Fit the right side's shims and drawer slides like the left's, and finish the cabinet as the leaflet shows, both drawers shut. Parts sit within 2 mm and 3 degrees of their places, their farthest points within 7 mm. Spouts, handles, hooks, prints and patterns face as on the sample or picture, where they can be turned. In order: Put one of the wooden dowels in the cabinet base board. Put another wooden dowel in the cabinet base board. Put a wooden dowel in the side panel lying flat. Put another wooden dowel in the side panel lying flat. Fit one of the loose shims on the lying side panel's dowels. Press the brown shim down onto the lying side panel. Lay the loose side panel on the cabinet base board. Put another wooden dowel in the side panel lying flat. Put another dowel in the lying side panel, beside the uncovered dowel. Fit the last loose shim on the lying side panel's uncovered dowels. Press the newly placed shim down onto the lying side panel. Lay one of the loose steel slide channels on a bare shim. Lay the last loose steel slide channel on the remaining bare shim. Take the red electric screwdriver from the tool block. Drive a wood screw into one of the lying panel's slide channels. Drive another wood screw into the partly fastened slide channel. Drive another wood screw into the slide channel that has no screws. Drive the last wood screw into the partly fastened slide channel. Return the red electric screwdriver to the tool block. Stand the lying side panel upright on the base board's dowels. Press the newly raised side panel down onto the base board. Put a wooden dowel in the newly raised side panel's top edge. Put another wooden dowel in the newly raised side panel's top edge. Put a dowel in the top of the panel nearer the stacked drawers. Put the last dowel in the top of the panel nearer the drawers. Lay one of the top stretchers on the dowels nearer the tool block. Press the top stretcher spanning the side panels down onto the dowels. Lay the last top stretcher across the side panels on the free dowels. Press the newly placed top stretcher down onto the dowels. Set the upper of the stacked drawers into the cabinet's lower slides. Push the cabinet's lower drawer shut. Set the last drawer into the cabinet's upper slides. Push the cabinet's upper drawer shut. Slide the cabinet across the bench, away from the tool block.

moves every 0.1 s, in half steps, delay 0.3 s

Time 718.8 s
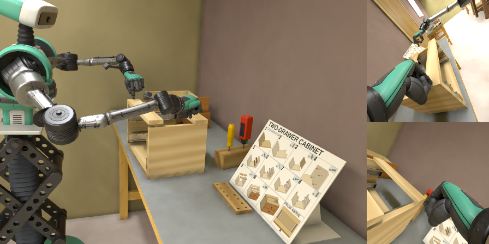C516 R513591576531577555552437558000t521544581i517548625m506544574r490540566l478539560e410583504 L445592664517594472449533580000t521456580i517453624m506457575r490460566l478461559e348564726

R498574497516512491500e469560538
R499542498e482534526
R499518498
R500500500500500500500 L500498500
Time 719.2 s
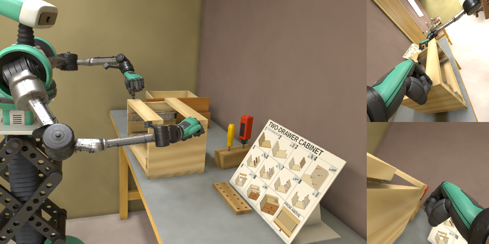C516 R516609576543564564552425541000t521544581i517548625m506544574r490540566l478539560e403599513 L445592663517594472449533580000t521456580i517453624m506457575r490460566l478461559e348564726

R498500501
L500494500
L500474500
L501450494502500499500
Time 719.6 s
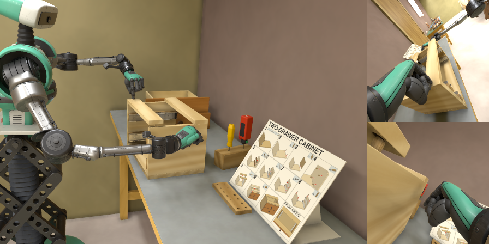C516 R516613576545562564551423538000t521544581i517548625m506544574r490540566l478539560e402601514 L445592663517594472449533580000t521456580i517453624m506457575r490460566l478461559e348564726

L506442468503500498500
L515450436504498495500
L522468409502498493500e555490484
L526484394502498493500
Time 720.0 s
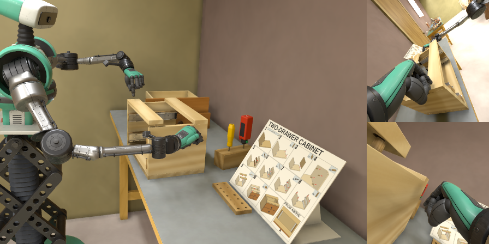C516 R516613576545562564551423538000t521544581i517548625m506544574r490540566l478539560e402601514 L445585663518595473450533580000t521456580i517453624m506457575r490460566l478461559e351562726

L525494389504498495500
L526498388504498495500
L526498388502498493500
L525500386502498493500e574492452
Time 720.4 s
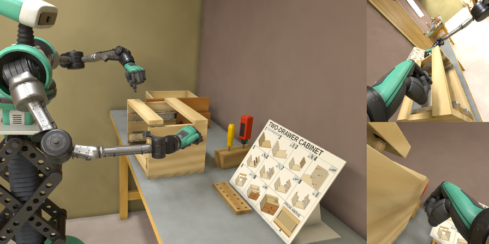C516 R516613576545562564551423538000t521544581i517548625m506544574r490540566l478539560e402601514 L450579644522594475450533580000t521456580i517453624m506457575r490460566l478461559e363561721

L526500388502498493500e574488445
L526500388502498493500e573490438
L526502388502498493500e572494429
L526502388502498493500e567490425
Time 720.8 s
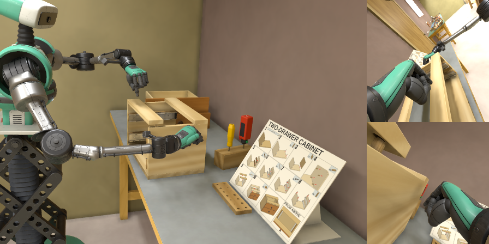C516 R516613576545562564551423538000t521544581i517548625m506544574r490540566l478539560e402601514 L455579621525594478450532580000t521456580i517453624m506457575r490460566l478461559e379560711

L528502390502498493500
L526510391502498493500
L523528403504498495500
L519548421504498495500
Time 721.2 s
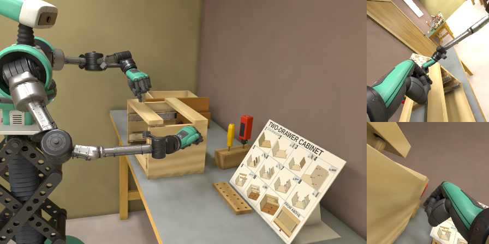C516 R516613576545562564551423538000t521544581i517548625m506544574r490540566l478539560e402601514 L461580595530594481450532580000t521456580i517453624m506457575r490460566l478461559e393558695

L511560454502498493500
L504560485
L500540503
hold
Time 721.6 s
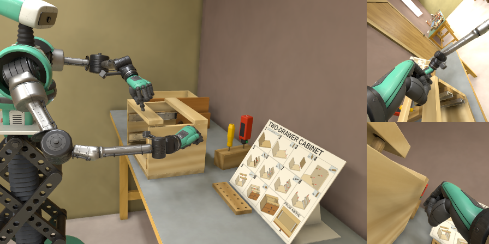C516 R516613576545562564551423538000t521544581i517548625m506544574r490540566l478539560e402601514 L465586579532593483451532581000t521456580i517453624m506457575r490460566l478461559e400561681

L500502500
hold
hold
L505500504
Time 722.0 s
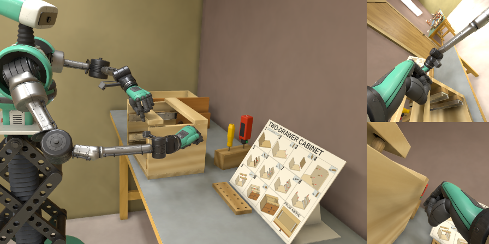C516 R516613576545562564551423538000t521544581i517548625m506544574r490540566l478539560e402601514 L465593578534592483451533581000t521456580i517453624m506457575r490460566l478461559e399564681

L510500507
hold
L504498502
Li500499500
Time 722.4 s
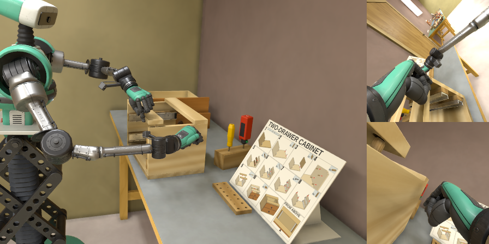C516 R516613576545562564551423538000t521544581i517548625m506544574r490540566l478539560e402601514 L466593578534593483451533581000t521456580i517453624m506457575r490460566l478461559e399564681

Li500499500
L500496500i500501500
L497482500496502505500i500500501
L497468500494504512500i500501500
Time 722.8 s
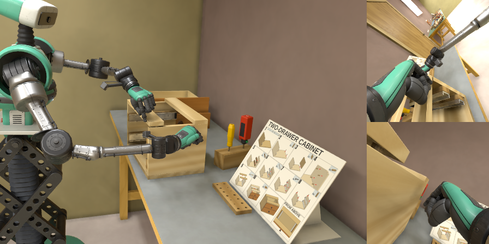C516 R516613576545562564551423538000t521544581i517548625m506544574r490540566l478539560e402601514 L467593579534593483451533581000t521456580i517453624m506457575r490460566l478461559e399564681

L513470500492506513500i500499500
L530484500491508514500i500499500
L541496502491506514500
L541502502492506513500
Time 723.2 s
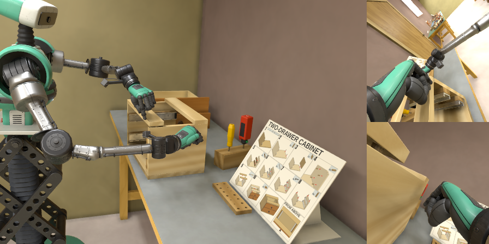C516 R516613576545562564551423538000t521544581i517548625m506544574r490540566l478539560e402601514 L467589579529594480450532581000t521456580i517453624m506457575r490460566l478461559e400562681

L536502501494504509500i500498501
L526500501498502507500e508496477
L513500500e503494490
L504500502498500501500i499499500e502496499
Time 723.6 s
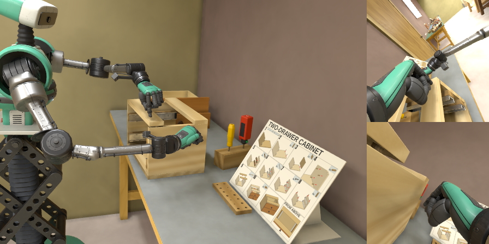C516 R516613576545562564551423538000t521544581i517548625m506544574r490540566l478539560e402601514 L474588579519595474451532581000t521456580i518455624m506457575r490460566l478461559e401563675

Le500498503
hold
hold
L500508500
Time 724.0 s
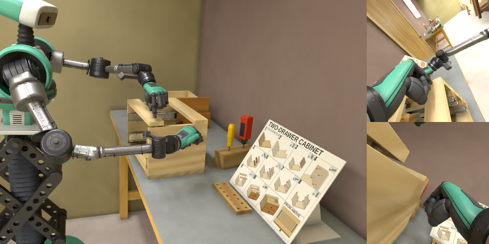C516 R516613576545562564551423538000t521544581i517548625m506544574r490540566l478539560e402601514 L477589579516595472451532581000t521456580i518454624m506457575r490460566l478461559e402562674

L499514498i500498501
L499520498
L499520498
L500520500
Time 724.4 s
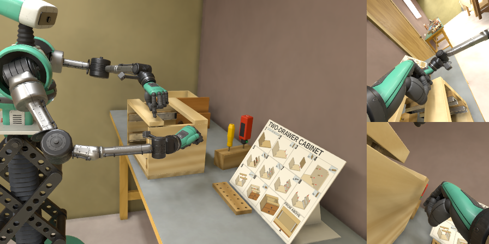C516 R516613576545562564551423538000t521544581i517548625m506544574r490540566l478539560e402601514 L477590579516595472451532581000t521456580i518454624m506457575r490460566l478461559e402563674

L500522500
L500522500i499499500
Li499499500
hold
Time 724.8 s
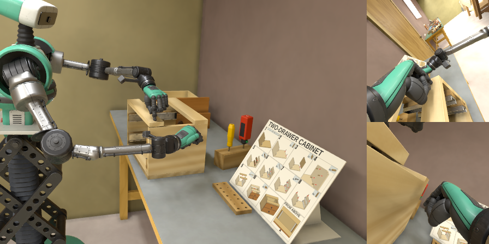C516 R515613576545562564551423538000t521544581i517548625m506544574r490540566l478539560e402601514 L477592579517594471451533581000t521456580i518453624m506457575r490460566l478461559e401564674

hold
L501526502
L501534502
L501536502
hold
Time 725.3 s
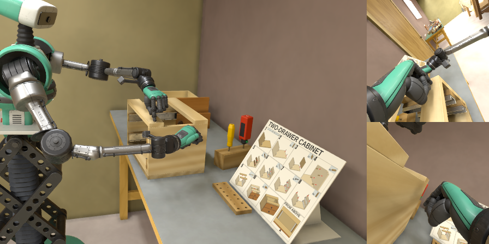C516 R515613576545562564551423538000t521544581i517548625m506544574r490540566l478539560e402601514 L477592578517594471451534581000t521456580i517453624m506457575r490460566l478461559e401565674

Li499498501
hold
L502532499
L502516499i499497501
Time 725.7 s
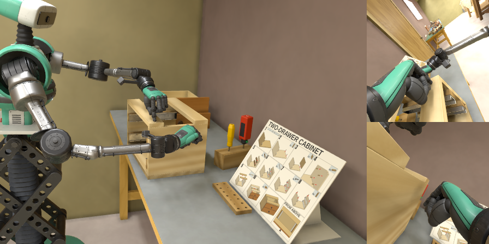C516 R515613576545562564551423538000t521544581i517548625m506544574r490540566l478539560e402601514 L476592579518594470451535580000t521456580i517452624m506457575r490460566l478461559e401565674

L503502498
L503498498i500499500
L502498499503500500500
Li500499500
Li500501500
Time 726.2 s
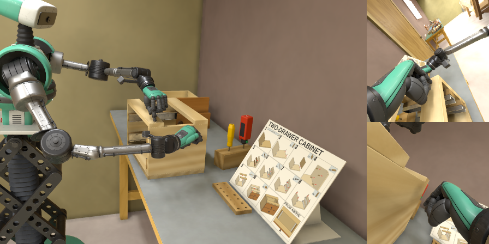C516 R516613576545562564551423538000t521544581i517548625m506544574r490540566l478539560e402601514 L477592579516595472451533581000t521456580i517451625m506457575r490460566l478461559e401564674

L500500500i500501500
Li500502500
L498492507
L493476520
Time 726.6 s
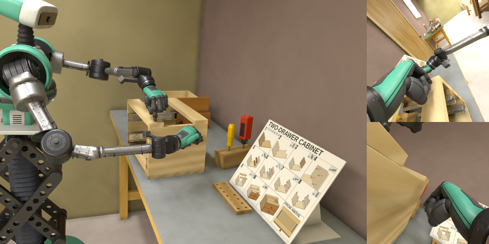C516 R516613576545562564551423538000t521544581i517548625m506544574r490540566l478539560e402601514 L476592579516595472451532581000t521456580i517451625m506457575r490460566l478461559e402564674

L483470548
L472478576
L463492597
L459498605e451506591
